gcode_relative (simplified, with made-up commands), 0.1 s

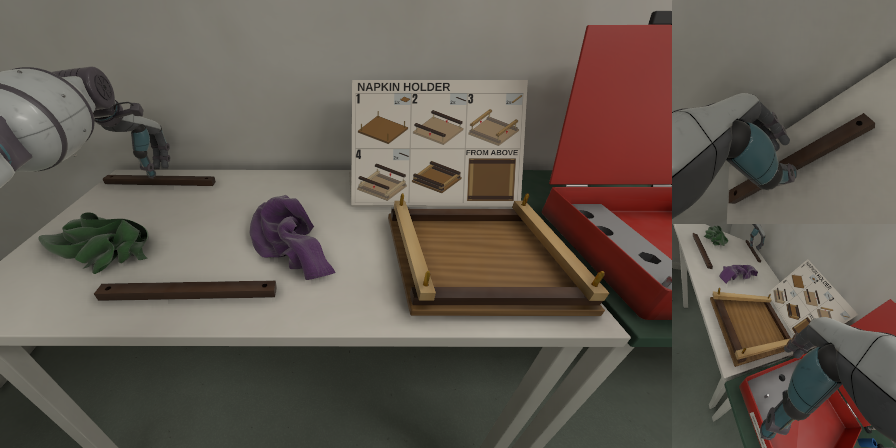R 604 -553 229, 1 0 -100, 77 64 1, 119, tips 21 -12 152, 30 128 154, 6 128 155. L 1076 491 51, -1 0 -100, -100 4 1, 36, tips 22 -30 154, 30 -86 155, 6 -86 155. Base. Head 0 35. Camera 269 -1 432, 81 0 -58, 0 -100 0

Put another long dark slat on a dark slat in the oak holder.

T2 G91 G1 X-0.4 Y0.3 Z-7.7 A0.0 B0.0 C0.0 S35.4
